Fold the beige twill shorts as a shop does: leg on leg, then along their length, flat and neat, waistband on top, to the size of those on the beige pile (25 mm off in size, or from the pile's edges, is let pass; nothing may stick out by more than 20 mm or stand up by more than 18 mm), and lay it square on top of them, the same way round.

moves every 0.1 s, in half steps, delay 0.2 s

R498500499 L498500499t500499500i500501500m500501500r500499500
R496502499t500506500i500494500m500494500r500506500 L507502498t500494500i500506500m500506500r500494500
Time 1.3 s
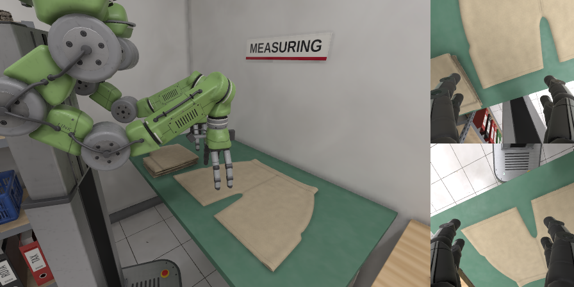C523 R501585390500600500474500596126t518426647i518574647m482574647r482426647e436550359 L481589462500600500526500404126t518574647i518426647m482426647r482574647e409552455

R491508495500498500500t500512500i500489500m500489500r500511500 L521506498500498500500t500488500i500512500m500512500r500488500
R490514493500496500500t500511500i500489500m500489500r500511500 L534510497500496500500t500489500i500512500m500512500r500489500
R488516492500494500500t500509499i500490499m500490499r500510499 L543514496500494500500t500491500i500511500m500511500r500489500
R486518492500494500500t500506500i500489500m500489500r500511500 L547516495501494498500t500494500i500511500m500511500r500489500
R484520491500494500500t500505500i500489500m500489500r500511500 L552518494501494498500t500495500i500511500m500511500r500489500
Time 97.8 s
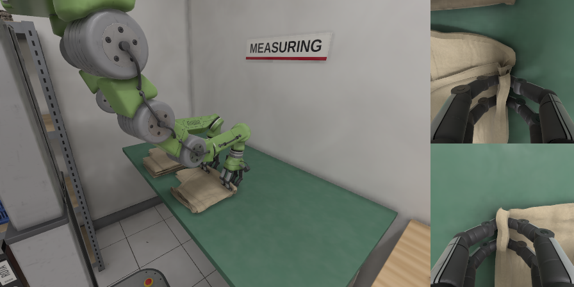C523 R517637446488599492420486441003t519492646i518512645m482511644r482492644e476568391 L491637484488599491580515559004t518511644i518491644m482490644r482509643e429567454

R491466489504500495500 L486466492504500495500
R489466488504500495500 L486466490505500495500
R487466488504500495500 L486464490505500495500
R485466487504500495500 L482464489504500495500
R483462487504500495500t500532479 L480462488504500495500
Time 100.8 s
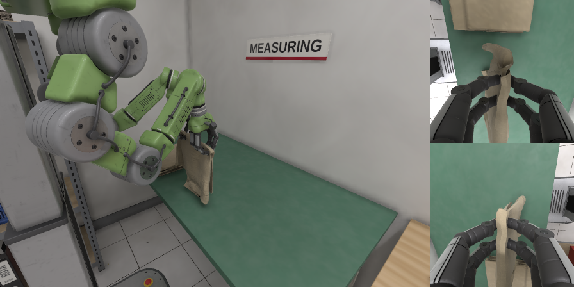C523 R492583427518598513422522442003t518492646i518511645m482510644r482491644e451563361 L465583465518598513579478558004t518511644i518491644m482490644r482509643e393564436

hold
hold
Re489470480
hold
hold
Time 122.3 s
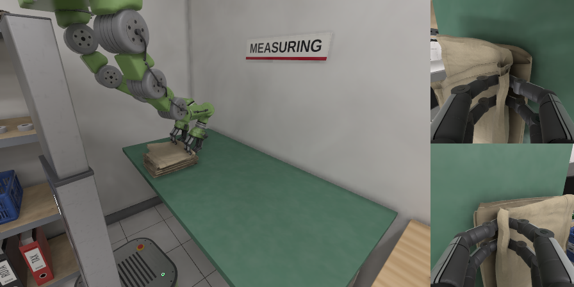C523 R465627515465590474428457446002t518494646i518512646m482511645r482492644e453552463 L437627551464590474572544554004t518511644i518490645m482490644r482509643e403544521

R502494501506500493500t501521487i500466479m500469482r500529483 L502494501504500493500t500480490i500531482m500530483r500472484
R505490504510500486500t500506496i500484493m500487495r500511496 L503490503510500488500t500495498i500510495m500510496r500492497
R504490501510500486500t500490501i500503500m500505501r500492502 L501490502510500486500t500505502i500494501m500494502r500507503
R502494501510500488500t500493501i500502501m500503502r500494502 L502492501510500486500t500507502i500491502m500492502r500509503
R504496501507500490500t501489501i500509501m500509502r500489502 L502496501510500488500t500509502i500488502m500489502r500511502
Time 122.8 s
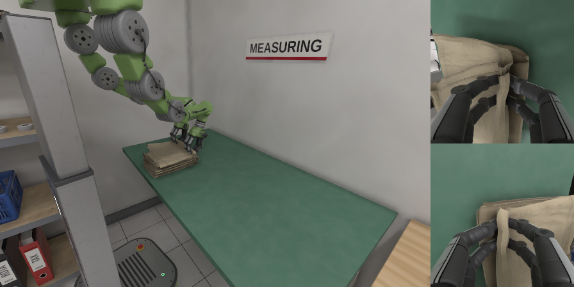C523 R466626516472594479425465443006t518490646i518512646m482512645r482490645e451555459 L438626552471594479575535556008t518513645i518489645m482489645r482511645e398548517

R505496504507500490500t501494500i500505500m500505501r500494501 L504498501507500491500i500492501m500493501
R505498504507500491500t501490500i500510500m500508500r500491500 L505498504504500493500t500505500i500494500m500494500r500506500
R504498501506500493500t500498500i500502500m500502500r500498500 L505496504504500493500t500501500i500499500m500498500r500502500
R504498501504500495500t500496500i500505500m500506500r500495500 L504498501506500493500t500503500i500497500m500496500r500503500
R504496501504500495500t499499500i500502500m500503500r500498500 L504498501506500493500t500502500i500498500m500498500
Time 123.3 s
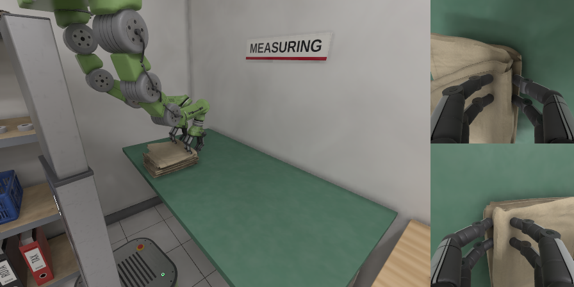C523 R468626517480597486423476441029t519477647i518522647m482521647r482478647e448557456 L440626554480597486578525558029t518522647i518477647m482478647r482523647e394551514

R503496503504500495500t500496500i500505500m500506500r500495500 L502498501504500495500t500505500i500495500m500495500r500504500
R503498503504500495500t500499500i500502500m500502500r500498500 L504496501501500496500t500502500i500498500m500498500r500501500
R504498501504500495500t500495500i500506500m500506500r500494500 L505496504503500497500t500505500i500495500m500495500r500505500
R504498501503500497500t500499500i500502500m500502500r500498500 L505498504504500495500t500502500i500498500m500498500r500502500
R505498504503500497500t500494500i500506500m500506500r500494500 L504498501t500505500i500494500m500494500r500506500
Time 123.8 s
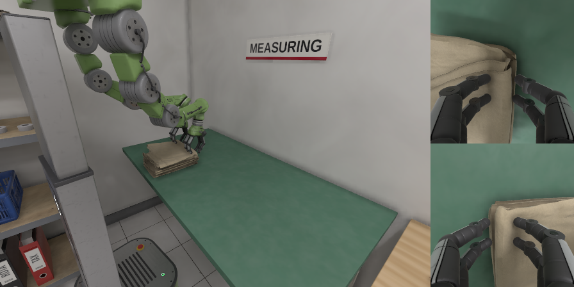C523 R469626518485598489422481441040t519472647i518528647m482528647r482472647e447558454 L442626555484598489579519559040t518528647i518472647m482472647r482527647e392552513

R505496504503500497500t500498500i500502500m500501500r500499500 L504498501503500497500t500501500i500498500m500498500r500502500
R504496501503500497500t500494500i500506500m500506500r500494500 L504498501t500506500i500494500m500494500r500506500
R504498501 L502498501503500497500
R502498501501500498500 L502496501
hold
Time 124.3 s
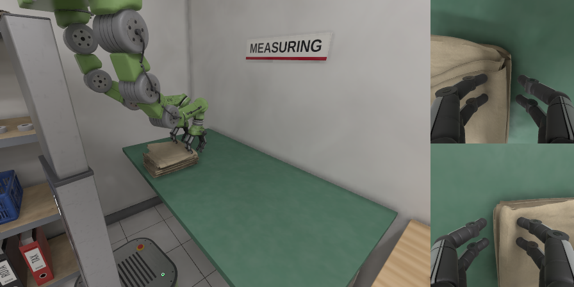C523 R471625519487599491421484440052t519466647i518534647m482534647r482466647e447558454 L443625555487599491579515559052t518534647i518466647m482466647r482534647e392553512

L500498500
hold
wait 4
R500500500
R500502500
hold
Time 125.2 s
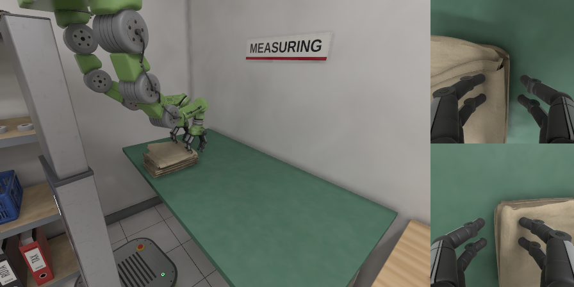C523 R471625519487599491421484440053t519466647i518534647m482535647r482465647e447558454 L443625556487599491579515559054t518535647i518465647m482465647r482534647e392553512

hold
R499498498
hold
R502496499502500499500 L500496500501500498500
R507492498504500495500 L503492503504500495500
R509492498506500493500 L505492505506500493500
R508492500507500491500 L505494505506500493500
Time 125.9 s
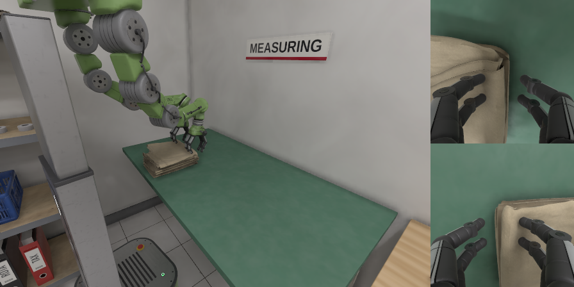C523 R472625519489599492421486440053t519466647i518534647m482535647r482465647e447558454 L444625556489599492579513559054t518535647i518465647m482465647r482534647e391553512

R508498500 L507496506504500495500
R508502502 L507500504
R508506502 L507506504
R508508502 L507508506
R506512502 L505510504
